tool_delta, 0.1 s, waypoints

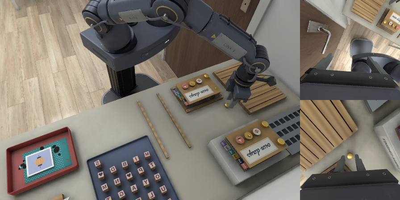R 326 632 456, -1 100 0, -13 0 -99, 31. L 301 313 882, 0 100 0, -70 0 -71, 110. Base. Camera 668, 0 81 59, 100 -1 0

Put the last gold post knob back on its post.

R499500504500500500500 L500500500500500500500 B500500500
